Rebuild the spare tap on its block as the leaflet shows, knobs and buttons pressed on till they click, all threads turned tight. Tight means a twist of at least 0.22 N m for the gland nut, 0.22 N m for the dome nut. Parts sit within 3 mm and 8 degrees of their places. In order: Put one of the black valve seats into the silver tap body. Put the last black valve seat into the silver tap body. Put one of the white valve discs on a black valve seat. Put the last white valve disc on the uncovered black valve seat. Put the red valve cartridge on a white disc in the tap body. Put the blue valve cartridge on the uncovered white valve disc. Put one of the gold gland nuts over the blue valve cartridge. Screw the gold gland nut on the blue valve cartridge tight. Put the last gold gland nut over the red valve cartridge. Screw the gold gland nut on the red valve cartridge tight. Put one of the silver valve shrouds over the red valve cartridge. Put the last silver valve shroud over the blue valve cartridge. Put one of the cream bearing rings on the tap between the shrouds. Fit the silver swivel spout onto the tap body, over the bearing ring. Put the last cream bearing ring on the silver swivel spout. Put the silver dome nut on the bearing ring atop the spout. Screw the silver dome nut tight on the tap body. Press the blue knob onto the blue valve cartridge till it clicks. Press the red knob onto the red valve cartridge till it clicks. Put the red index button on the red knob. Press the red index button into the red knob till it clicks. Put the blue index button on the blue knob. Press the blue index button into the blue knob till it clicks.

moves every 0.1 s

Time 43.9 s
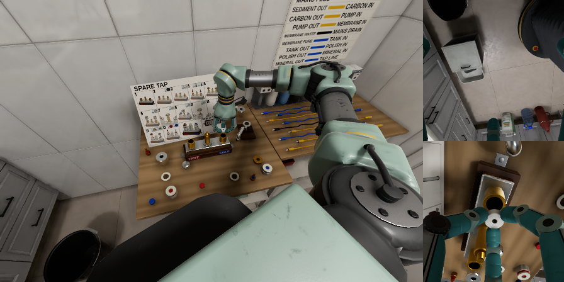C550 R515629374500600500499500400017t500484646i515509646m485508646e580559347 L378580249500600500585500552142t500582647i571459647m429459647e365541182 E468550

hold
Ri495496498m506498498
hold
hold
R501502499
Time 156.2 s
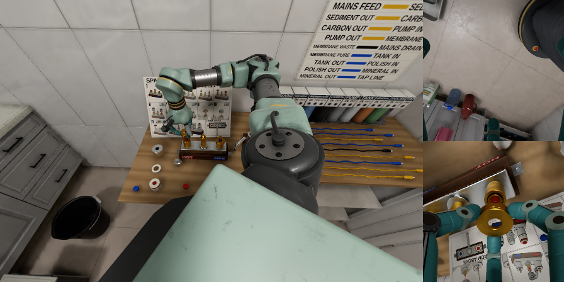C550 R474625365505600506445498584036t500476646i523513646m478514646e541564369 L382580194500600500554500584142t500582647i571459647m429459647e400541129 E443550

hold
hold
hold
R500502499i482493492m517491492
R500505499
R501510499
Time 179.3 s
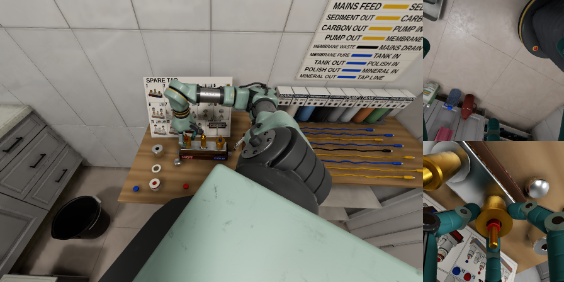C550 R474638365500600500404500471036t500474646i523513646m478512646e544585363 L382580193500600500554500584142t500582647i571459647m429459647e400541128 E443550

R501498499500502500500t500512496i488491495m512490494
Ri488491494
hold
Rt500510496i489492495m511492495
Rt500504498i495497498m505496498
Rt500499500i501500500m499500500
Rt500498500i502501500m498501500
Rt500497500i503502500m498501500
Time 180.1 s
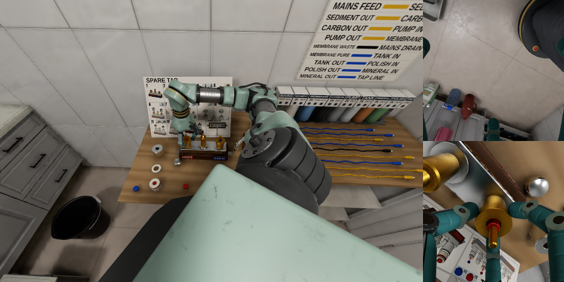C550 R474638365500600500404500473040t500472647i525514647m476513646e544585363 L382580193500600500554500584142t500582647i571459647m429459647e400541128 E443550

Rt500497500i503502500m497502500
R501499500t500497500
hold
R501499500500498500500
R501499500500481500500
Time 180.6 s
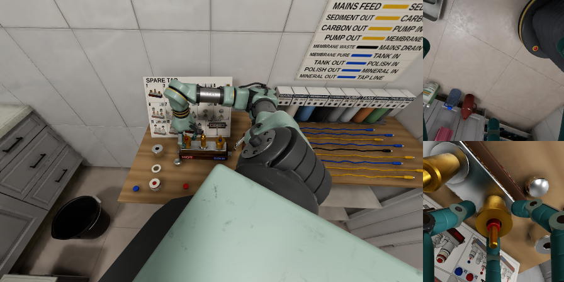C550 R474638365500600500404500472047t500468647i527516647m473515647e544585363 L382580194500600500554500584142t500582647i571459647m429459647e400541129 E443550

R501499500500459500500
R501499500500438500500
R501499499500427500500
R501499499500423500500
R501498499500421500500
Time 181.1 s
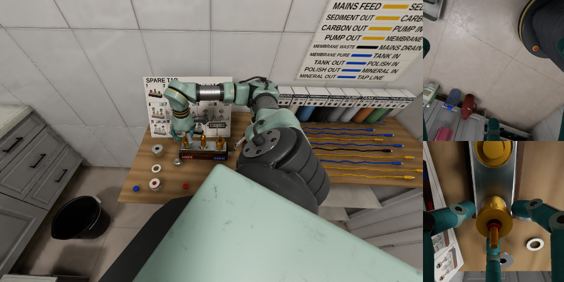C550 R474638366500600500454500411047t500468647i527516647m473515647e544580365 L382580194500600500554500584142t500582647i571459647m429459647e400541129 E443550

R501499499500421500500
R501499499499421500500
R501499500499421500500
R501498500499421500500
R501498499500420501500
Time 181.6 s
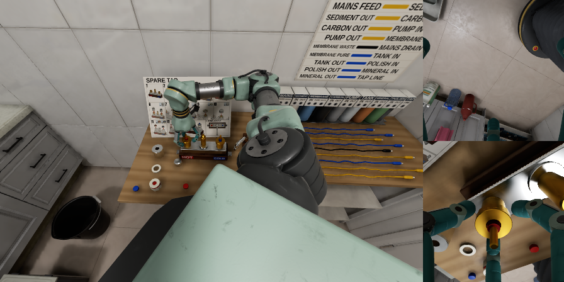C550 R474638366501600500554500416047t500468647i527516647m473515647e544575366 L382580194500600500554500584142t500582647i571459647m429459647e400541129 E443550

R501499499500420501500
R501499499500420501500
R501499500500421500500
R501499500500421500500
R501499500500421500500
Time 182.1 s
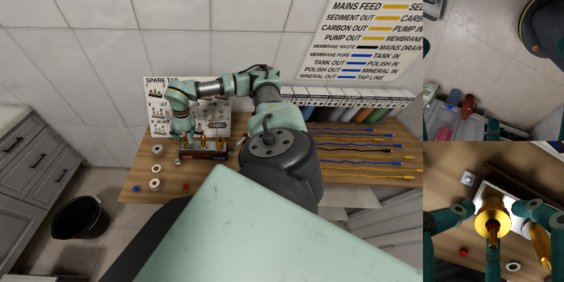C550 R474638366500600500600500504047t500468647i527516647m473515647e544571367 L382580194500600500554500584142t500582647i571459647m429459647e400541129 E443550

R501499499500421500500
R501498499500420500500
R501498499500420500500
R501498499500420500500
R501499499500421500500
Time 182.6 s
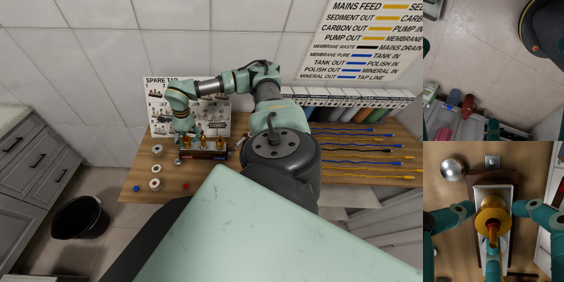C550 R474638365500600500547500588047t500468647i527516647m473515647e543567368 L382580194500600500554500584142t500582647i571459647m429459647e400541129 E443550

R501499500500421500500
R501499500500421500500
R501499500499422500500
R501499499499439500500
R501499499500462500500
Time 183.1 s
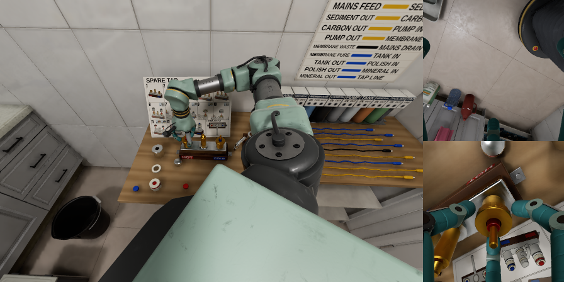C550 R474638366500600500454500589047t500468647i527516647m473515647e543565368 L382580194500600500554500584142t500582647i571459647m429459647e400541129 E443550

hold
R500498500500494500500t500503500i497499500m502499500
Rt500505500i495497500m504498500
Rt500505500m504498500
R501499499t500505500i495497500m504498500
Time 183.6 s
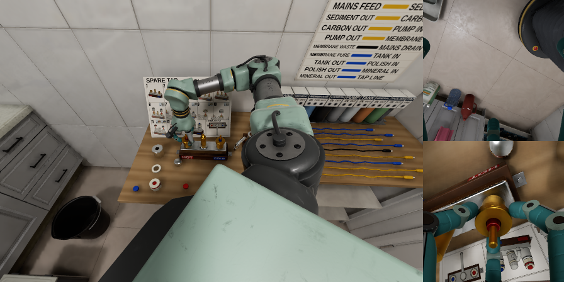C550 R474638366500600500446500584039t500472647i524514647m476514647e543564368 L382580194500600500554500584142t500582647i571459647m429459647e400541129 E443550

Rt500500499i500500499m504498500
Rt500503499i496497498m503498499
Rt500514495i483490492m516491493
Rt500521491i474485486m524486486
R501499499500501500500
R501498500500519500500t500519492m523487488
R501498500500541500500t500518492
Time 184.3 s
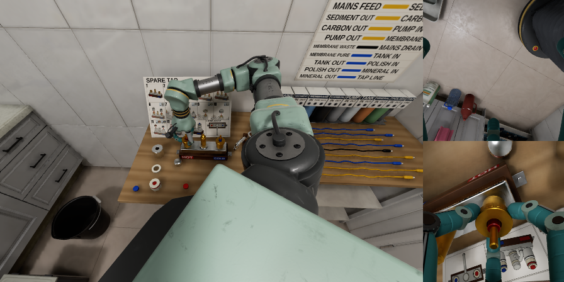C550 R474638365500600500452500588035t500475646i523513646m478513646e543564368 L382580194500600500554500584142t500582647i571459647m429459647e400541129 E443550

R501498500500562500500
R501498500501573500500
R500498500501578500500
R500498500501579500500t500521490i472485484m525486485
R501499500500579500500t500524489i469484482m528484483
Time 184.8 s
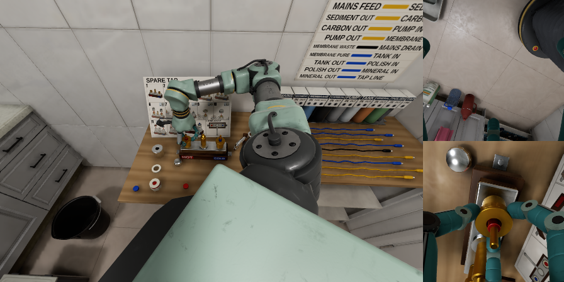C550 R474638365500600500543500590035t500475646i523512646m478512646e543567368 L382580194500600500554500584142t500582647i571459647m429459647e400541129 E443550

R501499500500579500500t500526487i466482479m530482480
R501498500500580500500
R501498500501580500500m531483480
R501498500501580500500i468483479
R501498500501580500500
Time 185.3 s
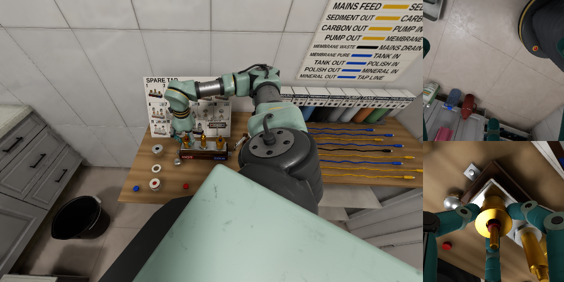C550 R474638365500600500600500508035t500475646i522513646m478512646e544570367 L382580194500600500554500584142t500582647i571459647m429459647e400541129 E443550

R501498500500580500500
R501498500500580500500
R501498500500579500500
R502498500500579500500
R502498500500579500500
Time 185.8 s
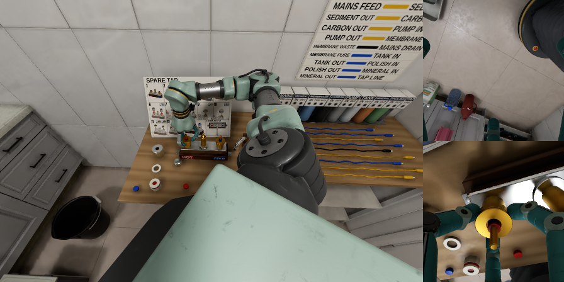C550 R474638365500600500557500418035t500475646i522513646m478512646e545574366 L382580194500600500554500584142t500582647i571459647m429459647e400541128 E443550

R502498500500580500500
R502498500500580500500
R502498500500580500500
R502498500500580500500i468482479m532484479
R501498499500580500500
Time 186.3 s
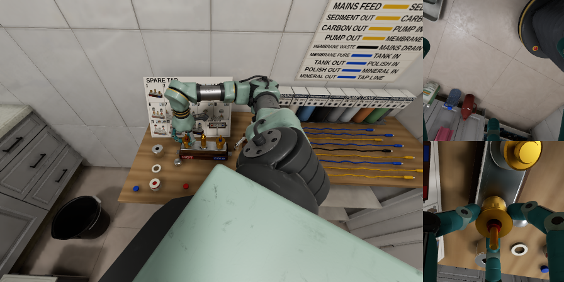C550 R474638366500600500457500409035t500475646i522513646m478513646e545579365 L382580193500600500554500584142t500582647i571459647m429459647e400541128 E443550

R501498499500580499500
R501498499500578500500
R501498499500561500500t500522489i469485482m528483482
R501498499500538500500t500524488i465486480m530479480
R501498499m528477480
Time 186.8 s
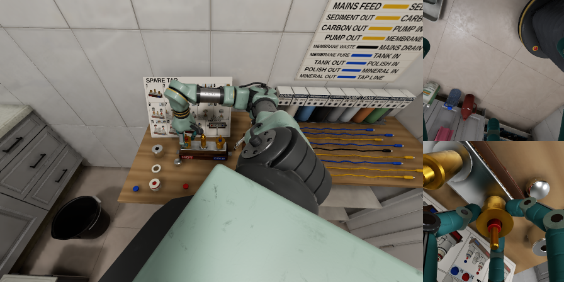C551 R474639366500600500405500469035t500476646i525509646m481517646e544584363 L382579193500600500554500584142t500582647i571459647m429459647e400541128 E443550

Ri463489479m527476480
Rm527475480
hold
Rt500521490i467491483m524478483
Rt500509497i486496495m511490495
Rt500499500i501500500m500501500
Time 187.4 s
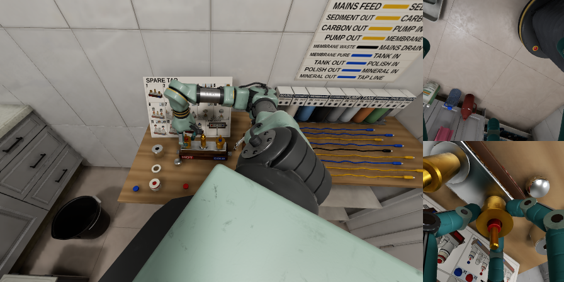C551 R474638366500600500404500472036t500475646i525510646m480516646e544585363 L382580193500600500554500584142t500582647i571459647m429459647e400541128 E443550

Rt500498500i501501500m499501500
Rt500497500i502501500m498501500
Rt500497500i503502500m497501500
Rt500496500i503504500m495500500
Ri501504500m494499500
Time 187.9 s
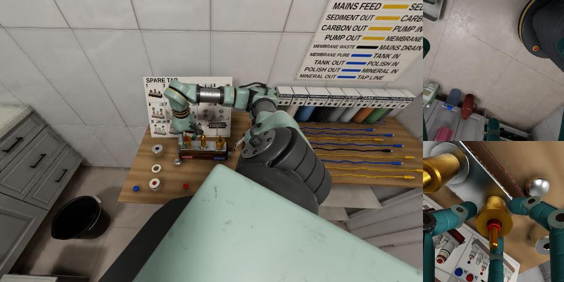C550 R474638366500600500404500472046t500470646i529513647m476518646e544585363 L382580194500600500554500584142t500582647i571459647m429459647e400541129 E443550

Ri500504500m496498500
Rt500499500i499503500
Rm499499500
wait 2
R501488500500498500500t500499500
R498479501500495500500t500495500i504502500m496502500
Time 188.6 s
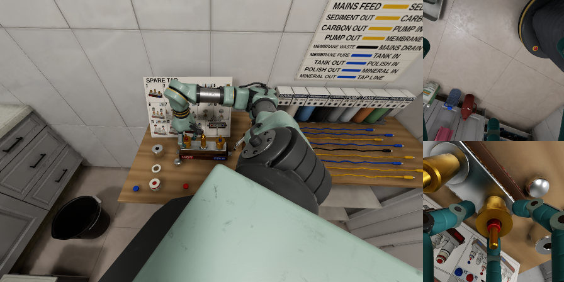C550 R474638365500600500404500472048t500468646i528516647m472516646e544584363 L382580194500600500554500584142t500582647i571459647m429459647e400541129 E443550

R484476509500490500500t500493500i506503500m494503500
R468482517500485500500i505503500
R450494522500481500500e447495507
R439504520500478500500e437496505
R435511506500477500500e435495502
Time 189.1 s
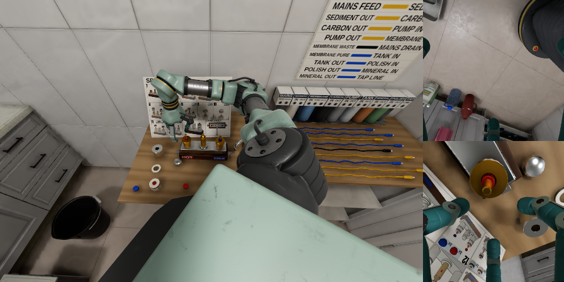C550 R462633371500600500411500455061t500461646i534519647m467519646e531581366 L382580194500600500554500584142t500582647i571459647m429459647e400541129 E443550

R437514490500477500500e436500497
R445516477501479501500e444505493
R454517472501482501500e454507491
R467519476501486501500e466506492
R479519483500489501500e476505494
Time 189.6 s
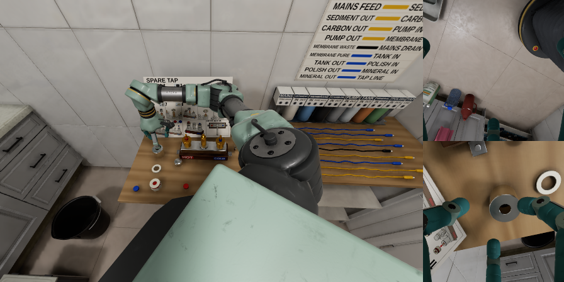C550 R441640365500600500426500433062t500461646i534519647m466519646e512582364 L382580193500600500554500584142t500582647i571459647m429459647e400541128 E443550

R489514490500493501500
hold
hold
hold
hold
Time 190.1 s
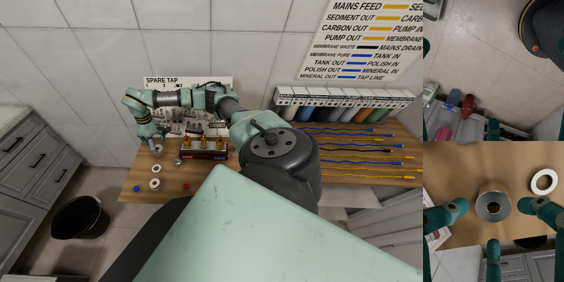C550 R438643363500600500430500428062t500461646i534519647m466519646e509583363 L382579193500600500554500584142t500582647i571459647m429459647e400541128 E443550

hold
hold
hold
R502499501
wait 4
R501506499
R502514499
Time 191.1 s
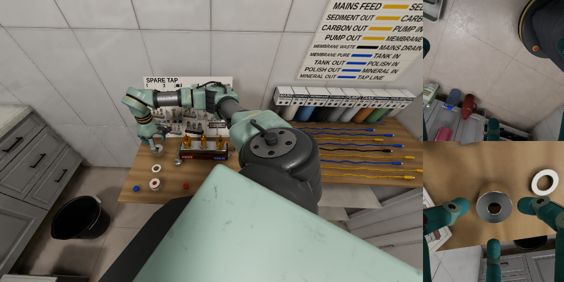C550 R438644363500600500430500428062t500461646i534519647m466519646e509583363 L382580193500600500554500584142t500582647i571459647m429459647e400541128 E443550

R502521499
R502523499
R501521499
R501517499
R501511500
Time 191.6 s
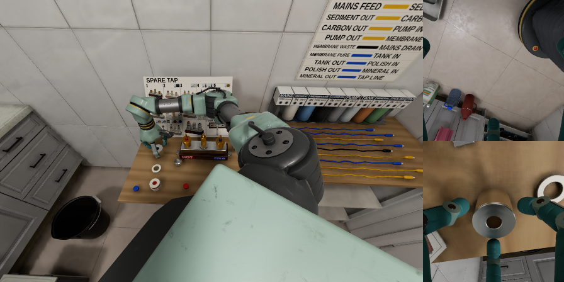C550 R438652363500600500430500428062t500461646i534519647m466519646e509588361 L382579193500600500554500584142t500582647i571459647m429459647e400541128 E443550

hold
hold
Rt500503500i496498500m503498500
Rt500504500i495497500m504498500
Rt500504500m504498500
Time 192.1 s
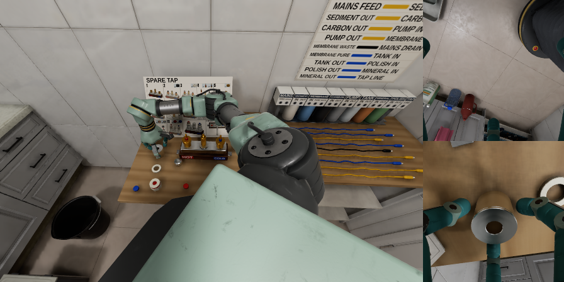C550 R438653363500600500430500428057t500463646i531518647m468518646e509588361 L382579193500600500554500584142t500582647i571459647m429459647e400541128 E443550

Rt500504500i495497500m504498500
Rt500504500i495497500m504498500
Rt500504500i495497500m504498500
Rt500504500i499500500m504497500
Rt500504500m499500500
Rt500502499i494497498m504498498
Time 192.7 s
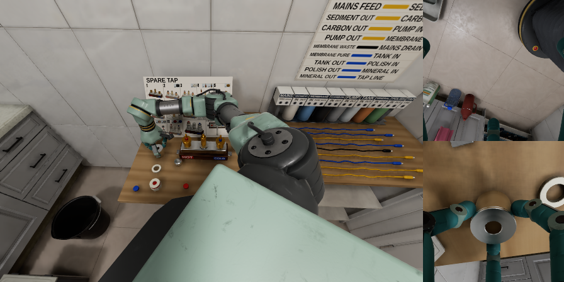C550 R438653363500600500430500428047t500469647i527515647m472516647e509588361 L382580193500600500554500584142t500582647i571459647m429459647e400541129 E443550

Rt500506498i488493496m510495497
Rt500509496i484490493m516491494
Rt500510497
Ri485492494m515493495
hold
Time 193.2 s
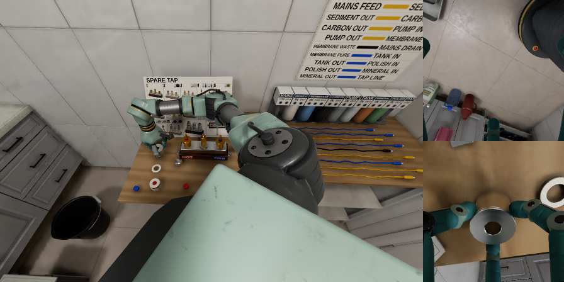C550 R438654363500600500430500428044t500470646i526514646m473515646e509589361 L382580193500600500554500584142t500582647i571459647m429459647e400541128 E443550

hold
R501490499
R502480499
R505465500
R511454501
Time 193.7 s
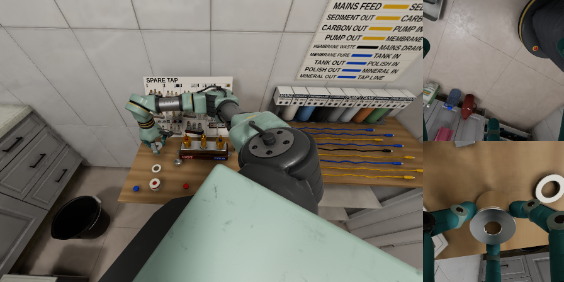C550 R439648363500600500430500428044t500470646i526514646m473515646e510586362 L382580193500600500554500584142t500582647i571459647m429459647e400541128 E443550

R522445502
R533442502
R544443503
R551447503
R556453504
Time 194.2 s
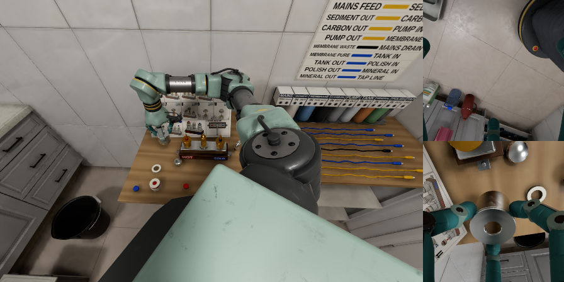C550 R452627364499600500430500428044t500470646i526514646m473515646e521575367 L382579193500600500554500584142t500582647i571459647m429459647e400541128 E443550

R558458504
R555466503i485494495m515494495
R549472503
R540483502
R530493501
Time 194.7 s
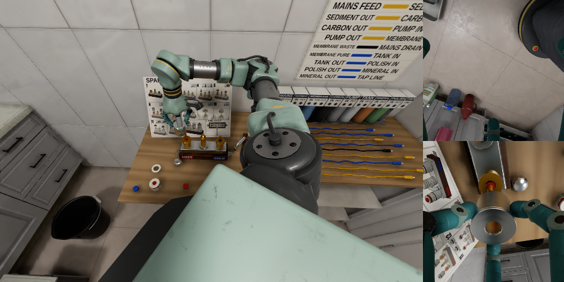C550 R471616365499600500430500428044t500470646i526514647m473516646e540566369 L382579194500600500554500584142t500582647i571459647m429459647e400541129 E443550

R519499501500500499500
R510500500
hold
hold
hold
R501501499
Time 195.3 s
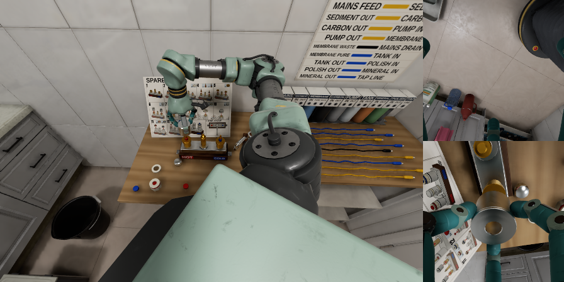C550 R474616365500600500430500428044t500470646i526514647m473516646e544565368 L382579194500600500554500584142t500582647i571459647m429459647e400541129 E443550

R501505499
R501510499
R501514499
R501516499
R501518499
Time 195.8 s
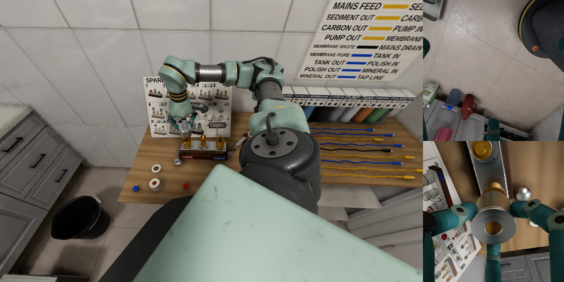C550 R474621365500600500430500428044t500470646i526514647m473516646e545566368 L382579194500600500554500584142t500582647i571459647m429459647e400541129 E443550

R501518499
R501518499
R501514499
R501510499
R501507499
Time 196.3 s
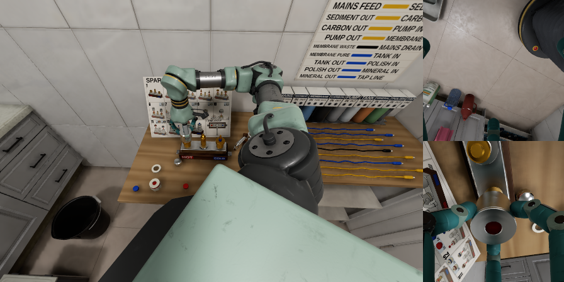C550 R474627365500600500430500428044t500470646i526514647m473516646e545569367 L382579194500600500554500584142t500582647i571459647m429459647e400541129 E443550

R501507500
R501511500
R501517499
R501522499
R501523499
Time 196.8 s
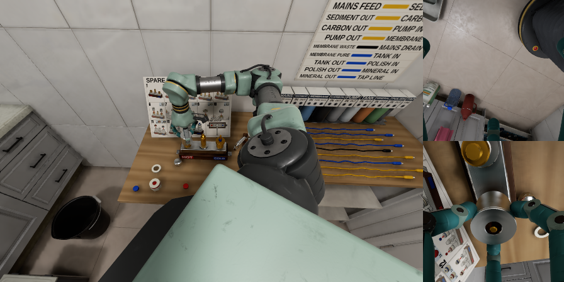C550 R474633365500600500430500428044t500470646i526514647m473516646e545571367 L382579194500600500554500584142t500582647i571459647m429459647e400541129 E443550

R501520500
R501514500
hold
hold
R501500499
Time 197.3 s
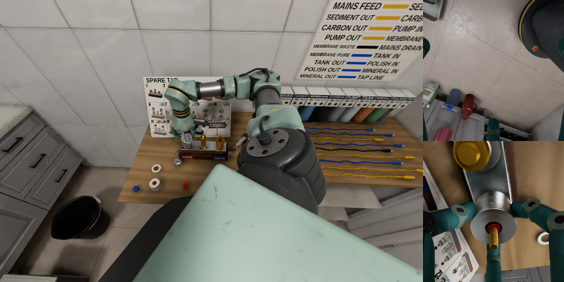C550 R474638365500600500430500428044t500471646i526514647m473516646e545573366 L382579194500600500554500584142t500582647i571459647m429459647e400541129 E443550

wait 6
Rt500505499i492497498m508497498
R500499499t500501500i499500500m501500500
Rt500498500i501501500m499501500
Rt500497500i502501500m498501500
Rt500496500i503502500m497502500
Rt500495500i505503500m496502500
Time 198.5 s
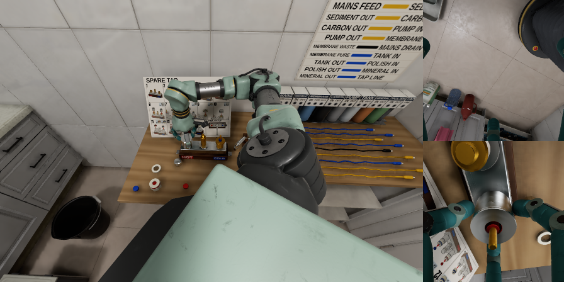C550 R474638365500600500430500428051t500466646i529516647m470518647e544574366 L382579194500600500554500584142t500582647i571459647m429459647e400541129 E443550

R501498499m497501500
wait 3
Ri500500499
hold
hold
R501488500
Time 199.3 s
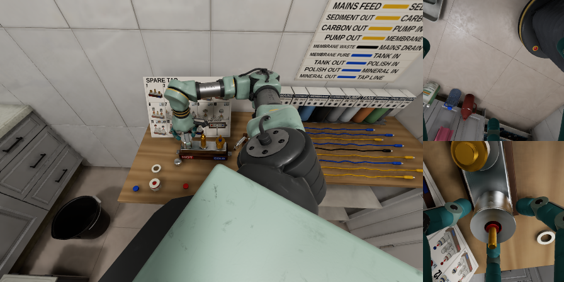C550 R474638365500600500430500428058t500463646i532518646m468518647e544573366 L382579194500600500554500584142t500582647i571459647m429459647e400541129 E443550

R503476500t500498500i502501500m498501500
R512462505
R524455511
R542459519
R556468525
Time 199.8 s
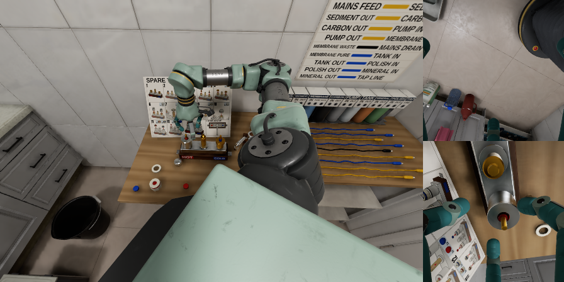C550 R482625369500600500430500428061t500461646i534519646m466519647e550567366 L382580194500600500554500584142t500582647i571459647m429459647e400541129 E443550

R567481530
R571490532
R573497533
R573500534
R573503533
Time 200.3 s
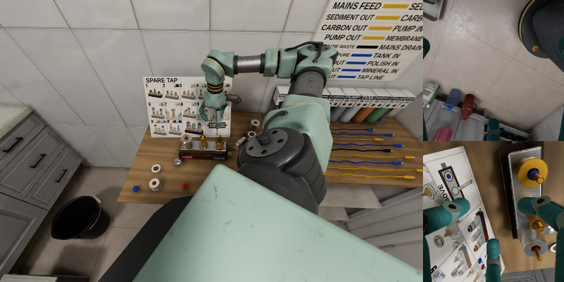C550 R508622381500600500430500428062t500461646i534519646m466519647e572552359 L382579194500600500554500584142t500582647i571459647m429459647e399541129 E443550

R573505533
R573508533
R572510533
R572513533e519487484
R571515532
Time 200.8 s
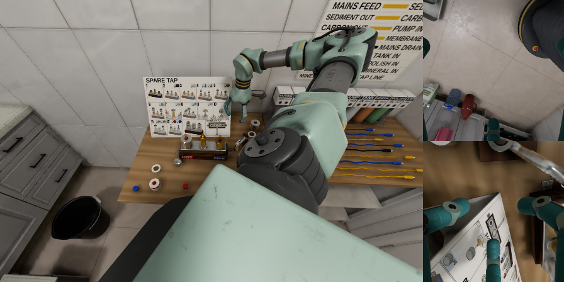C550 R535626394500600500430500428062t500461646i534519646m466519647e583542351 L382579194500600500554500584142t500582647i571459647m429459647e399541129 E443550

R570519532
R567524530
R559529526
R548532521
R534532514
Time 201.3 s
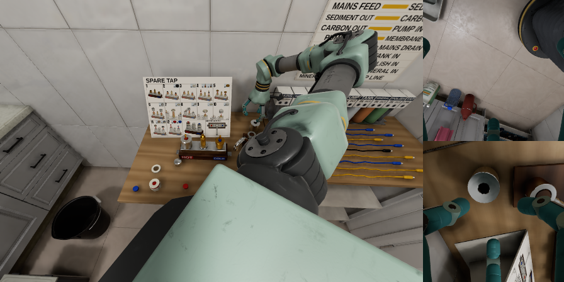C550 R558637405500600499430499428062t500461646i534519646m466519647e585543349 L382580194500600500554500584142t500582647i571459647m429459647e399541129 E443550

R521529509
R511520504
hold
hold
hold
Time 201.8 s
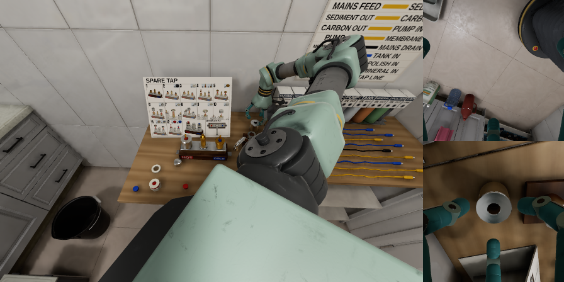C550 R562644407500600500430500428062t500461646i534519646m466519647e583546351 L382580194500600500554500584142t500582647i571459647m429459647e399541129 E443550

hold
hold
hold
hold
R499498499
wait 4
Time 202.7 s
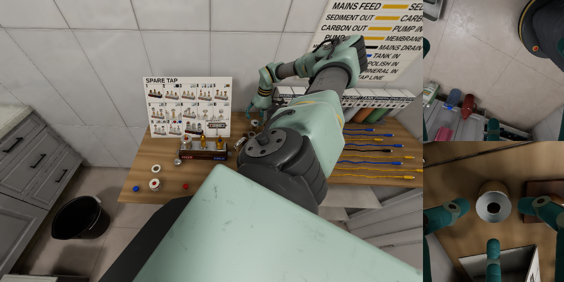C550 R561644407500600500430500428062t500461646i534519646m466519647e582546351 L382580194500600500554500584142t500582647i571459647m429459647e399541129 E443550

R500506498
R500513498
R501520498
R501522499
R501521499
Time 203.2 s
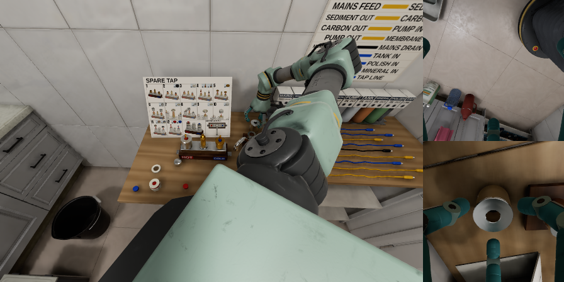C550 R561649406500600500430500428062t500461646i534519646m466519647e581548353 L382580194500600500554500584142t500582647i571459647m429459647e399541129 E443550

R500517499
R500511499
R501505499
hold
Rt500504500i497498500m504498500
